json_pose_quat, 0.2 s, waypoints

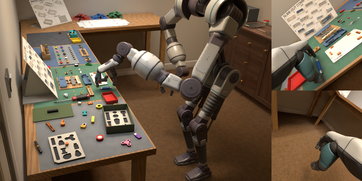R 74 -415 515, 0 -1 -100, 50 -86 1, 60, tips 21 18 153, 30 98 155, 6 98 154. L 725 16 889, 0 1 -100, -99 13 0, 54, tips 22 -7 153, 21 -109 155, 8 -54 93. Base. Camera 1132 1605 1676, -32 -83 -45, -94 34 2
{"right": {"position": [0.074, -0.415, 0.515], "rotation": [0.005, 0.966, 0.260, -0.001], "gripper": 0.060, "thumb": [0.021, 0.018, 0.153], "index": [0.030, 0.098, 0.155], "middle": [0.006, 0.098, 0.154]}, "left": {"position": [0.725, 0.016, 0.889], "rotation": [0.003, -0.659, 0.753, 0.005], "gripper": 0.054, "thumb": [0.022, -0.007, 0.153], "index": [0.021, -0.109, 0.155], "middle": [0.008, -0.054, 0.093]}, "base": [0.000, 0.000, 0.000]}

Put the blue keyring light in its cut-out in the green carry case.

{"right": {"thumb": [0.022, 0.018, 0.153]}, "left": {"position": [0.725, 0.016, 0.876], "rotation": [0.004, -0.660, 0.751, 0.004], "index": [0.022, -0.109, 0.155]}}
